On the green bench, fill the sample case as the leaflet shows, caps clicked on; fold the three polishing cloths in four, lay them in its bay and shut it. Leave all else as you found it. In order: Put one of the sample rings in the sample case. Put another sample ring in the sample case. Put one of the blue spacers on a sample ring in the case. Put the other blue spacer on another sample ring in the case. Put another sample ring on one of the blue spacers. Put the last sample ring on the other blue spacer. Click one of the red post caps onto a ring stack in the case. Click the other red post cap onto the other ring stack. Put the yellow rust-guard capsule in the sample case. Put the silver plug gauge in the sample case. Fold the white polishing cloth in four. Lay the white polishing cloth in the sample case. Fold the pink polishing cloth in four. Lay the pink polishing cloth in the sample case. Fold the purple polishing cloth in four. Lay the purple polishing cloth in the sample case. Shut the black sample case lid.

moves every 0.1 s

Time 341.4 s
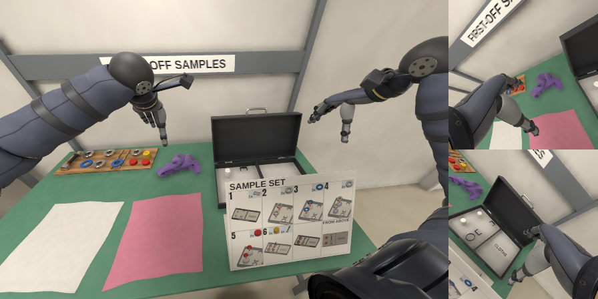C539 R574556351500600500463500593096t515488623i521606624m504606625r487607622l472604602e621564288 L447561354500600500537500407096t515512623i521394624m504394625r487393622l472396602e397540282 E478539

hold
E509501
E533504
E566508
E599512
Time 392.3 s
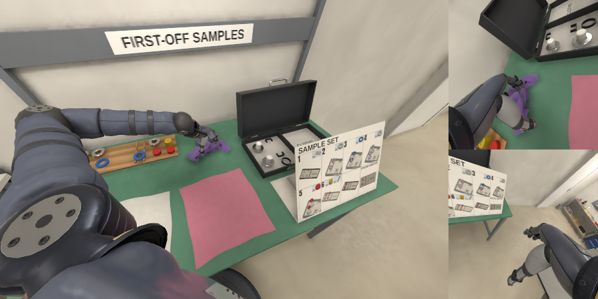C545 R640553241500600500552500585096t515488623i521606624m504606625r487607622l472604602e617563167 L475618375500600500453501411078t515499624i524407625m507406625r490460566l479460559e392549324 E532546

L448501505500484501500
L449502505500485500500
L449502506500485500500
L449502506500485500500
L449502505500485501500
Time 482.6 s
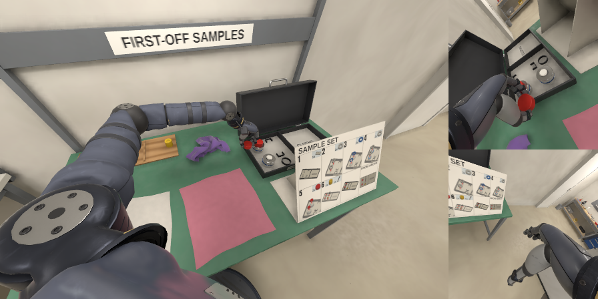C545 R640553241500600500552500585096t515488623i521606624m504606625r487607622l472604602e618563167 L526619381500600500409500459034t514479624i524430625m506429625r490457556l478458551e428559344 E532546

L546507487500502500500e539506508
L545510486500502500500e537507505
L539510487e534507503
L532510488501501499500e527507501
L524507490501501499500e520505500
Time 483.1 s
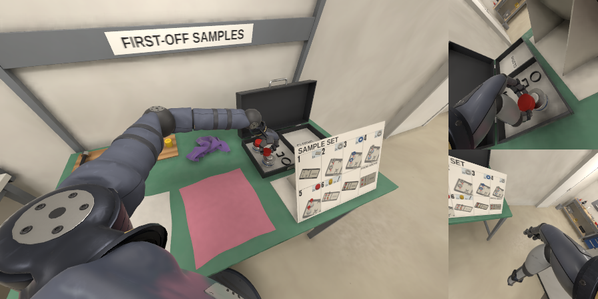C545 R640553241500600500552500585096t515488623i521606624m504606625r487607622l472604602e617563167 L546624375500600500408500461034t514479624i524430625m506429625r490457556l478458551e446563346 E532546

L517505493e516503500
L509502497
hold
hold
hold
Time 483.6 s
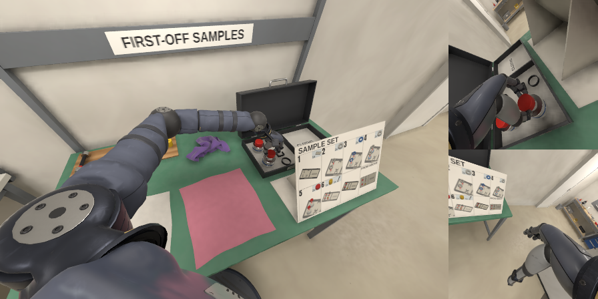C545 R640553241500600500552500585096t515488623i521606624m504606625r487607622l472604602e618563167 L550625373500600501408500462034t514479624i524430625m506429625r490457556l478458551e451564346 E532546

hold
hold
L500502499
L499505499
L499506499
L500505500
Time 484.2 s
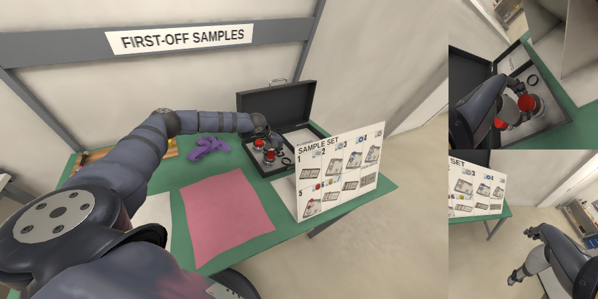C545 R640553241500600500552500585096t515488623i521606624m504606625r487607622l472604602e618563167 L550627373500600501408501462034t514479624i524430625m506429625r490457556l478458551e451564346 E532546

L500504500
L500503500
L500503500
L500503500t503472492
hold
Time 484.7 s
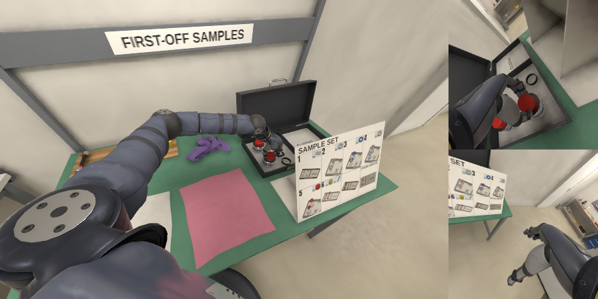C545 R640553241500600500552500585096t515488623i521606624m504606625r487607622l472604602e618563167 L550629373500600500408500462034t514479624i524430625m506429625r490457556l478458551e451565346 E532546

L500502500
L500502500
L500502500
L499502500
L499503500
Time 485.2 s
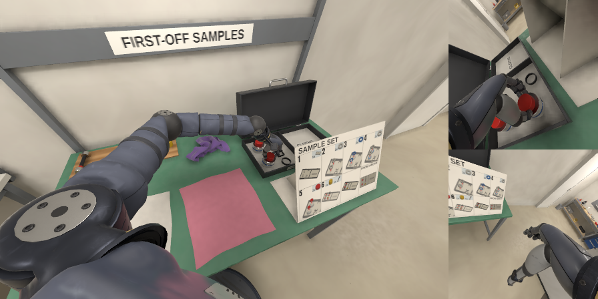C545 R640553241500600500552500585096t515488623i521606624m504606625r487607622l472604602e618563167 L550630373500600500408500462034t514479624i524430625m506429625r490457556l478458551e451566346 E532546

L500503500
L500503500
L500504500
L500505500
L500506500
L499507500
L499508500
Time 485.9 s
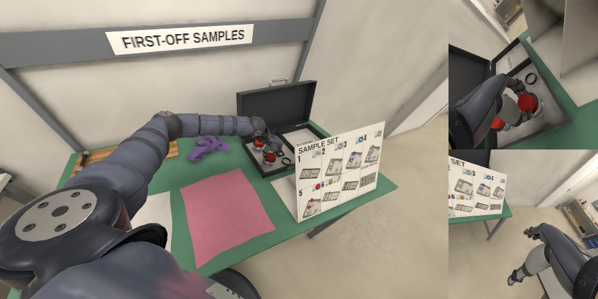C545 R640553241500600500552500585096t515488623i521606624m504606625r487607622l472604602e618563168 L551630373501600501408501462034t514479624i524430625m506430625r490457556l478458551e452567346 E532546

L499509500
L499509500
L499510499
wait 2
L500507500
L500505500
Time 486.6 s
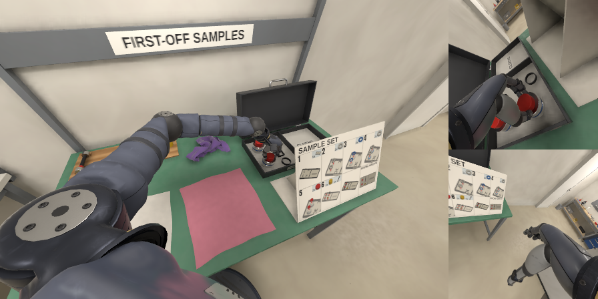C545 R640553241500600500552500585096t515488623i521606624m504606625r487607622l472604602e618563168 L551631373501600501408501462034t514479624i524430625m506430625r490457556l478458551e452567346 E532546

L499503500
L499500499
L500499499
L500498500
L500496499
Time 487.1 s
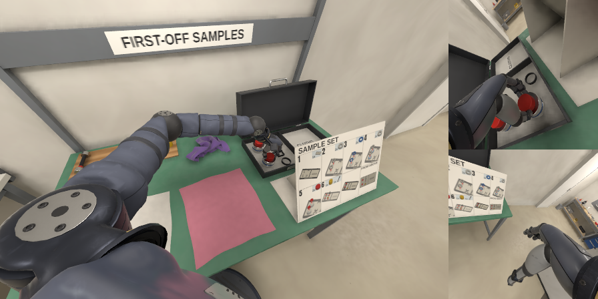C545 R640553241500600500552500585096t515488623i521606624m504606625r487607622l472604602e618563167 L550630373500600500408500462034t514479624i524430625m506429625r490457556l478458551e451566345 E532546

L500496499
L500496500
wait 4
L500497499t502485497i499508498m500507498
L500498499t499500500i499500500m500501500
Lt500501500i500498500m500498500
L499499499t500502500i500497500m500497500
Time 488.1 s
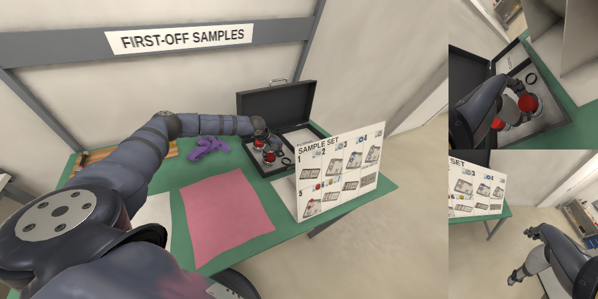C545 R640553241500600500552500585096t515488623i521606624m504606625r487607622l472604602e618563167 L550630373500600501408501462038t514481624i524429625m506428625r490457556l478458551e451566345 E532546

Lt500503500i500496500m500496500
Lt500507500i500493500m500493500r500501502l500501501
Lt501509500i500491500m500491500r500503503l501503503
Lt501506500r500502506l500501504
Lr500501504l501502504
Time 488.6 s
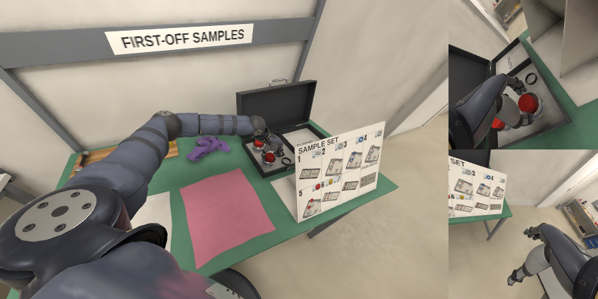C545 R640553241500600500552500585096t515488623i521606624m504606625r487607622l472604602e618563167 L550630373500600501408501462054t515488624i524420625m506419625r490459558l478460553e451566346 E532546

Li500498500r500500503l501501506
L500500500r500500502
Lr500500502
L500498500r500500502
L500490500r500500502
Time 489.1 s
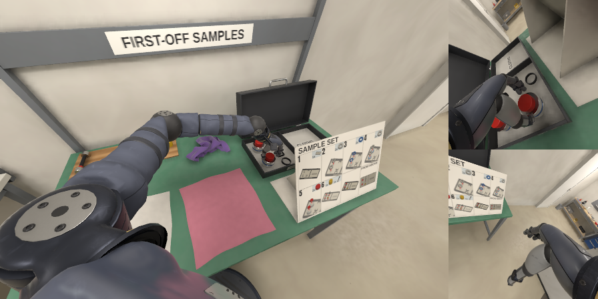C545 R640553241500600500552500585096t515488623i521606624m504606625r487607622l472604602e618563167 L550630373500600500408500462058t515490624i524417625m506417625r490460564l479461559e451566346 E532546

L498481501r500500502
L487478504r500500502
L473481508e476486502
L460486513
L453491516
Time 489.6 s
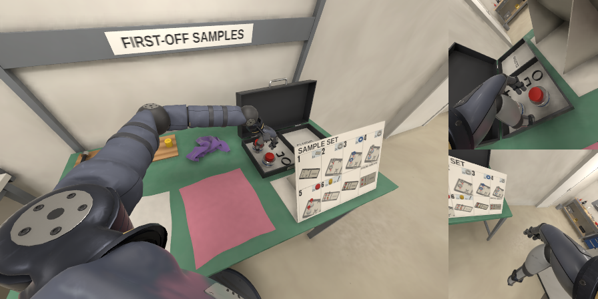C545 R640553241500600500552500585096t515488623i521606624m504606625r487607622l472604602e617563167 L540620376500600501408501462058t515490624i524417625m506417625r490460566l479461559e441560346 E532546

L449496516
L449498515499499500500
L450499514
L450499514
L449500513e466493487
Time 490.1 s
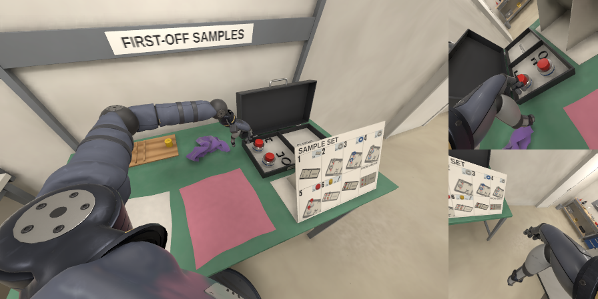C545 R640553241500600500552500585096t515488623i521606624m504606625r487607622l472604602e618563167 L513619384501600500408501461058t515490624i524417625m506417625r490460566l479461559e419559341 E532546

L448501512500499501500
L448501512
L448501511
L448501511
L449501511500499500500
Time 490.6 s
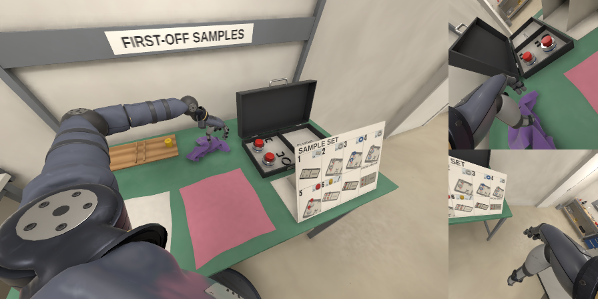C545 R640553241500600500552500585096t515488623i521606624m504606625r487607622l472604602e618563167 L484619391500600501408500460058t515490624i524417625m506417625r490460566l479461559e403557332 E532546

L449502511
L448502511
L448502511499499500500
L448503510
L449503511500499500500
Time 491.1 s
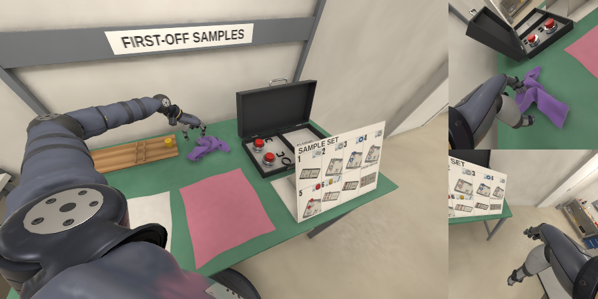C545 R640553241500600500552500585096t515488623i521606624m504606625r487607622l472604602e618563167 L456620396500600500409500459058t515490624i524417625m506417625r490460566l479461559e393555324 E532546

L449503511
L449504512
L448506512
L450509512e502501503
L454514512500499501500e506503507
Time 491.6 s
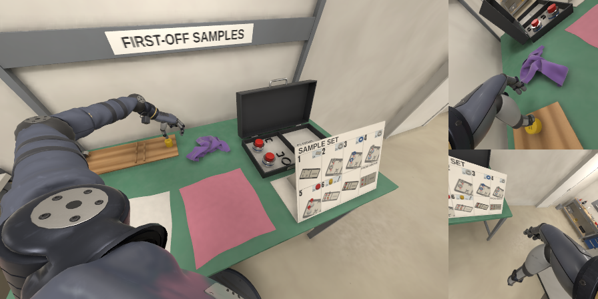C545 R640553241500600500552500585096t515488623i521606624m504606625r487607622l472604602e618563167 L428623403501600500409500458058t515490624i524417625m506417625r490460566l479461559e390555321 E532546

L468522509
L482528504
L493526502
L498520501
L500511500
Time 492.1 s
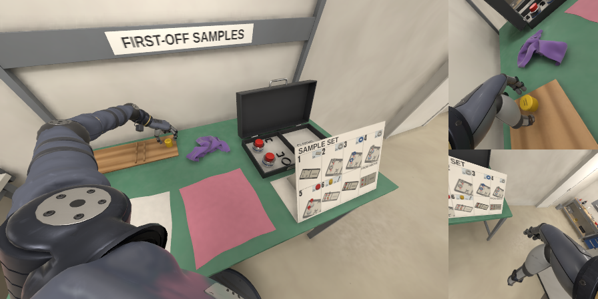C545 R640553241500600500552500585096t515488623i521606624m504606625r487607622l472604602e618563167 L419636405500600500410500457058t515490624i524417625m506417625r490460566l479461559e395560325 E532546

hold
hold
L500500499t500496500i500504500m500504500
L500500498t500495500i500505500m500505500
Lt500495500i500505500m500505500
Lt500496500i500505500m500505500
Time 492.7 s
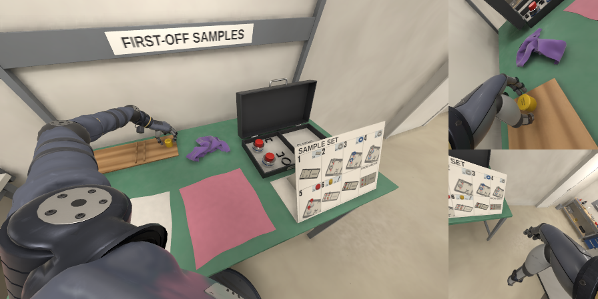C545 R640553241500600500552500585096t515488623i521606624m504606625r487607622l472604602e618563167 L419636405500600500410500457049t515486624i524422625m506421625r490460566l479461559e394560324 E532546

Lt500496500i500505500m500505500
Lt500496500i500505500m500505500
Lt500496500i500505500m500505500
Lt500496500i500505500m500505500
Lt500496500i500505500m500505500
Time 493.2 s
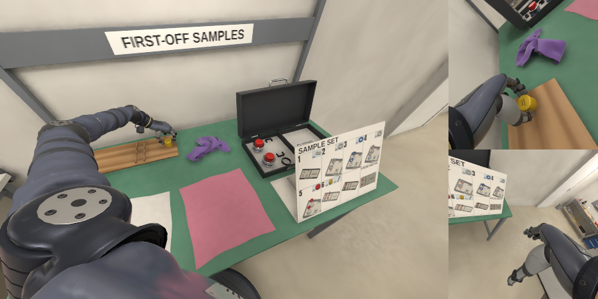C545 R640553241500600500552500585096t515488623i521606624m504606625r487607622l472604602e618563167 L419636405500600500410500457036t515480624i524429625m506429625r490460566l479461559e394560324 E532546

Lt500496500i500505500m500505500
Lt499500500i500505500m500500499
Lt500498500i500501500m500501500
Lt500491498i499502499m500504498r500500499l500500499
Lt501483496i499505498m500507498r500500497l500500498
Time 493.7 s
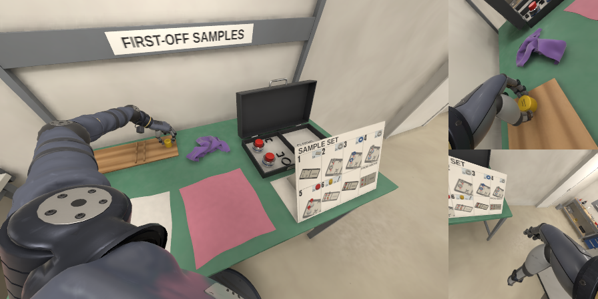C545 R640553241500600500552500585096t515488623i521606624m504606625r487607622l472604602e618563167 L419636405500600500410500457033t515480625i524432626m506431625r490460566l479461559e394560325 E532546

Li499506498m500508497l501500497
Lt501484497i499508499r500500497
L501498500i499508498m500509497r500500497l501499497
L502491500
L503482499t502484496r500500497l500500498
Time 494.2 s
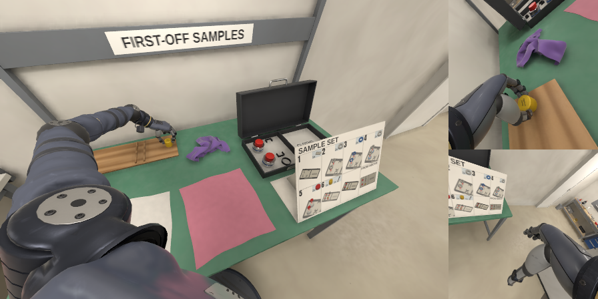C545 R640553241500600500552500585096t515488623i521606624m504606625r487607622l472604602e618563167 L419635405500600500410500457031t515478624i524433625m506431625r491460561l479460555e394559324 E532546

L509475496t502483496r500500497l500500498
L517472494500501499500l500500498
L528476489t502482496i499508498r499499497l500499498
L537482486500502500500
L542487484500502500500
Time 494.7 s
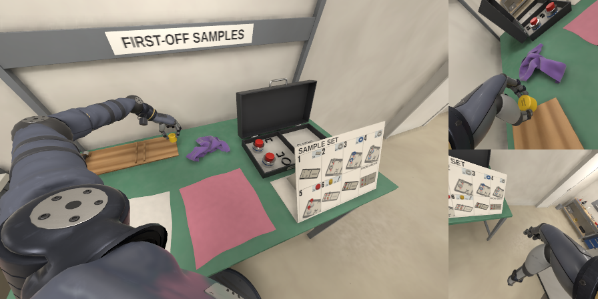C545 R640553241500600500552500585096t515488623i521606624m504606625r487607622l472604602e618563167 L431623401500600500409500459031t515478624i524433625m506431625r490459557l479460552e389554320 E532546

L543491484500502500500r500499499l500499499
L544493483
L544494484499502499500
L544495485499502499500m499509497r500498499l500499499
L545497486500502500500
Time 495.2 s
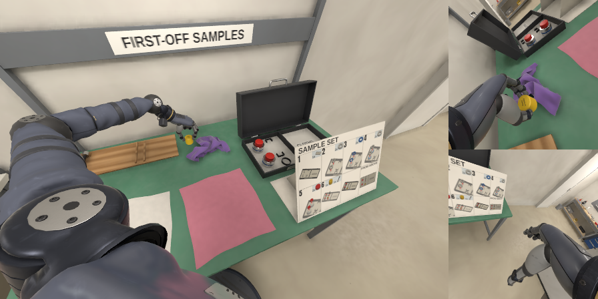C545 R640553241500600500552500585096t515488623i521606624m504606625r487607622l472604602e618563167 L455619392500600500407500462031t516478624i524433625m506431625r490458556l478459551e390554321 E532546

L545497487500503500500e511500512
L545497487500504500500
L545497487500503499500
L545498487500503499500
L545497488500503500500
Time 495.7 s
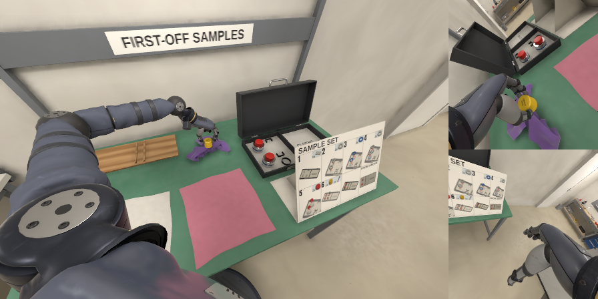C545 R640553241500600500552500585096t515488623i521606624m504606625r487607622l472604602e618563167 L479617385501600500405501467031t516478624i524433625m506432625r490457556l478458550e397555328 E532546

L545498488500503500500
L546499489500503500500
L546498490500503500500
L546498490500503500500e529502517
L546498491501503500500
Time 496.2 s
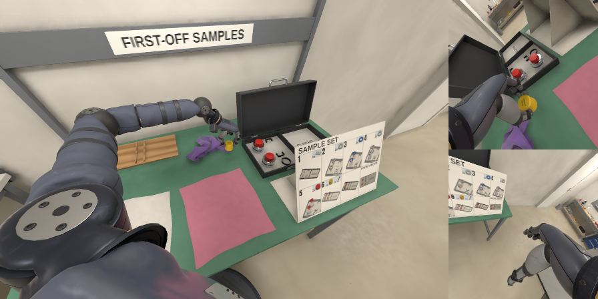C545 R640553241500600500552500585096t515488623i521606624m504606625r487607622l472604602e618563167 L504617379500600500404500473031t516478624i524433625m506432625r490457556l478458550e411558337 E532546

L546499492501503500500
L546500492500503499500
L546500494500503499500
L546500495500504500500
L546500496500504500500e543501510
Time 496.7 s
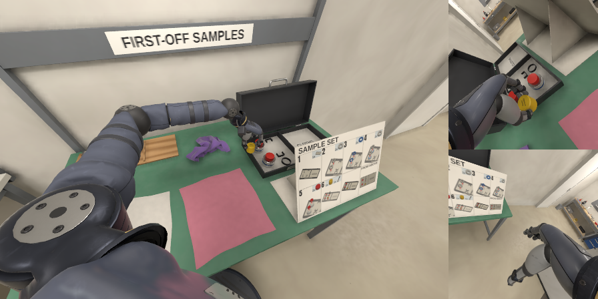C545 R640553241500600500552500585096t515488623i521606624m504606625r487607622l472604602e618563167 L529616376500600500402500479031t516478624i524433625m506432625r490457556l478458550e431561344 E532546

L547500497500503500500e545499508
L547501499501503500500
L547503499501503499500
L546504500501503499500t500483496
L546505501500503500500
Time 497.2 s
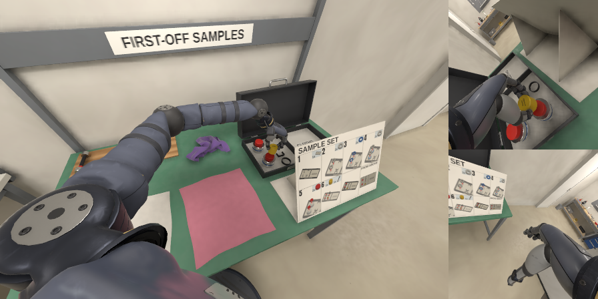C545 R640553241500600500552500585096t515488623i521606624m504606625r487607622l472604602e618563167 L555618375500600500401500485031t515478624i524433625m506432625r490457556l478458550e456562346 E532546

L545509501500502500500
L542514501
L532519501501501499500
L520522501
L509522501
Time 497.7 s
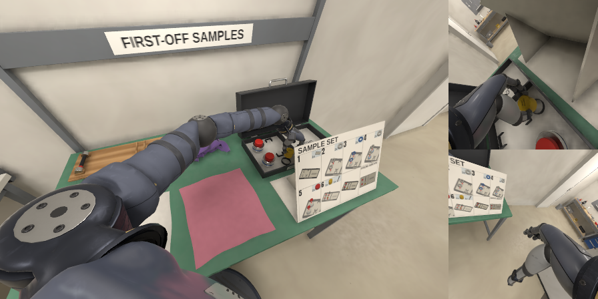C545 R640553241500600500552500585096t515488623i521606624m504606625r487607622l472604602e617563167 L574626375500600500401500488031t515478624i524433625m506432625r490457556l478458550e479568340 E532546

L502517501
L499509501
hold
L500500500
L500500500
hold
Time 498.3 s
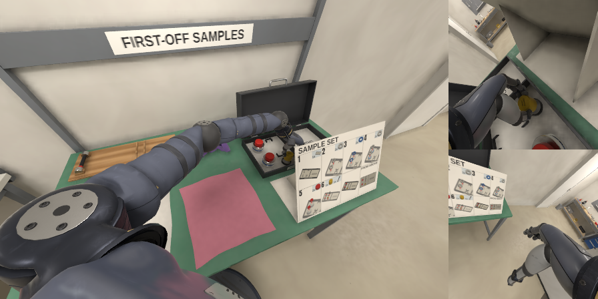C545 R640553241500600500552500585096t515488623i521606624m504606625r487607622l472604602e618563167 L575631376501600500401501488031t515478624i524433625m506432625r490457556l478458550e481570338 E532546

L499501500
Lt502483496
L499502499
L500503499
L500504499
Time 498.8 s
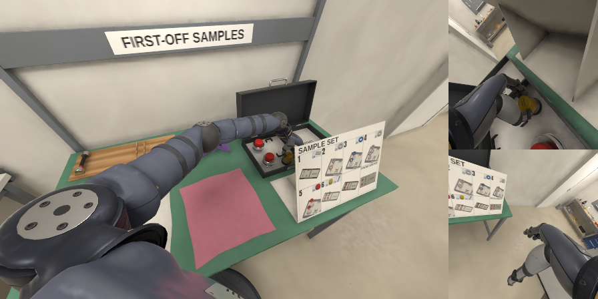C545 R640553241500600500552500585096t515488623i521606624m504606625r487607622l472604602e618563167 L575632375501600500401501488031t515478624i524433625m506432625r490457556l478458550e481571338 E532546

L500504500
L499505500
L499505500e502498501
L500505500500500501500e503498499
L500504500
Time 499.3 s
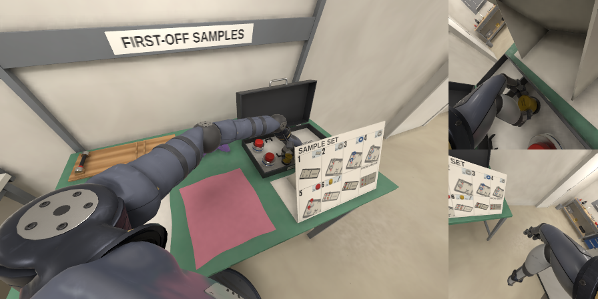C545 R640553241500600500552500585096t515488623i521606624m504606625r487607622l472604602e618563167 L575634375500600500401500488031t515478624i524433625m506432625r490457556l478458550e482571338 E532546

L500504499
L500504500
L500504500
L500504500
hold
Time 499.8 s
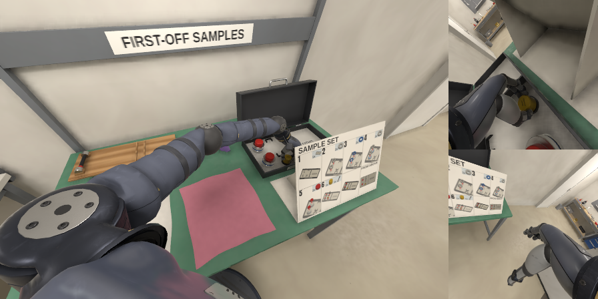C545 R640553241500600500552500585096t515488623i521606624m504606625r487607622l472604602e618563167 L575637375500600500401500488031t515478624i524433625m506432625r490457556l478458550e483572337 E532546

L500502499
hold
hold
Lt501487497i499506498m501507498
Lt500496499i500502499m500502499
Lt500501500i500499500m500499500
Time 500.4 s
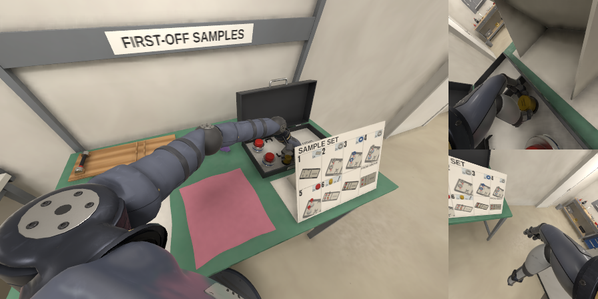C545 R640553241500600500552500585096t515488623i521606624m504606625r487607622l472604602e618563167 L575637375500600500401500488032t515479624i524432625m506431625r490457556l478458550e483572337 E532546

Lt500502500i500498500m499498500
Lt500503500i500497500m500497500
Lt500504500i500496500m500496500
Lt500507500i500491500m500491500r500502504l500502504
Lt500505500l500501503
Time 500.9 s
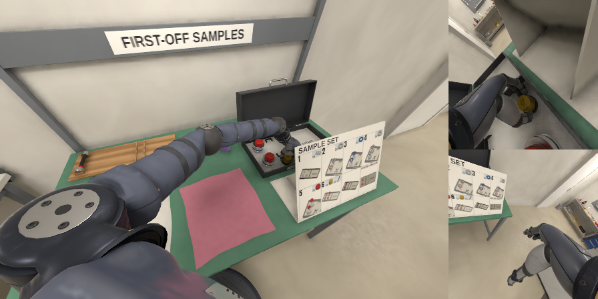C545 R640553241500600500552500585096t515488623i521606624m504606625r487607622l472604602e618563167 L575637375500600500401500488045t515485624i524425625m506424625r490458558l478459552e483572337 E532546

Li500494500m501495500r500502507l501502506
Lr500500504l500501502
Lr500500504l501502503
Lt500499500l501501503
Lt500499500r500500502
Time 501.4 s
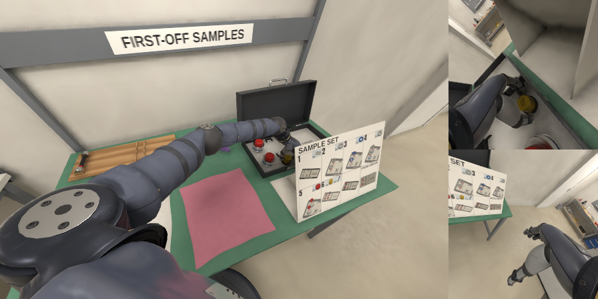C545 R640553241500600500552500585096t515488623i521606624m504606625r487607622l472604602e618563167 L575637375500600500401500488050t515486624i524421625m507421625r490459564l479461558e483572337 E532546

Lr500500502
Ll500500501
L500498500r500501501
L500490501
L498480501
L494472502500498500500
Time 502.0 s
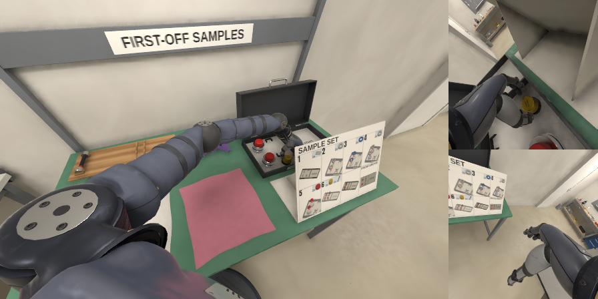C545 R640553241500600500552500585096t515488623i521606624m504606625r487607622l472604602e617563167 L574631375500600500401500487050t515486624i524421625m507421625r490460566l479461559e481570338 E532546

L488468504500497500500
L474471507500495500500
L460478509500493500500e454485516
L451486509499490500500e446486513
L449491508499487500500e447488509
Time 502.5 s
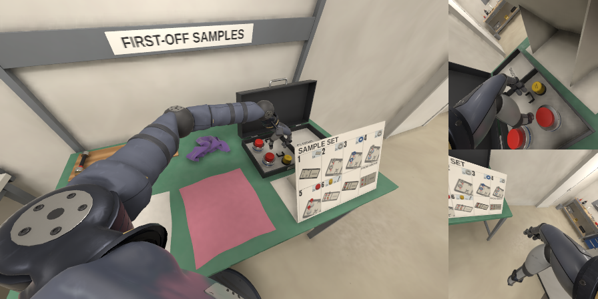C545 R640553241500600500552500585096t515488623i521606624m504606625r487607622l472604602e618563167 L556619379500600500404500473050t515486624i524421625m507421625r490460566l479461559e461562346 E532546

L449494507499485500500
L450494505500484500500
L450495504500484500500
L450496504499484500500
L449497504499484500500
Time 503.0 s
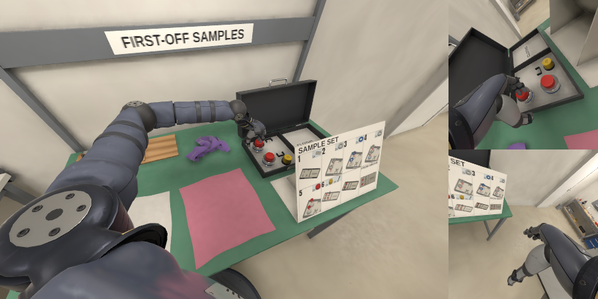C545 R640553241500600500552500585096t515488623i521606624m504606625r487607622l472604602e618563167 L528616382501600500416501446050t515486624i524421625m507421625r490460566l479461559e434558345 E532546

L449498503499484501500e458494489
L450499502499484501500e460494487
L450500502500483500500e461493485
L450500502500483500500
L450500501500483501500
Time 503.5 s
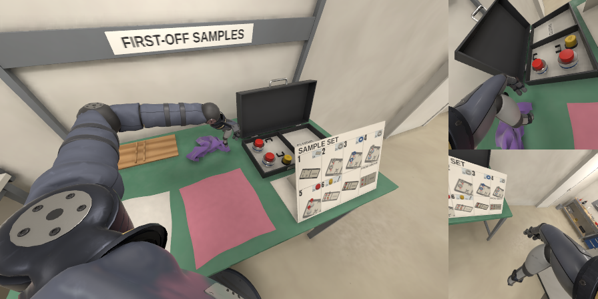C545 R640553241500600500552500585096t515488623i521606624m504606625r487607622l472604602e618563167 L501616383501600501437501422050t515486624i524421625m507421625r490460566l479461559e412555338 E532546

L450500501499482501500
L450500501499482500500
L450500501500483500500
L450500501500483501500
L450500500500482501500
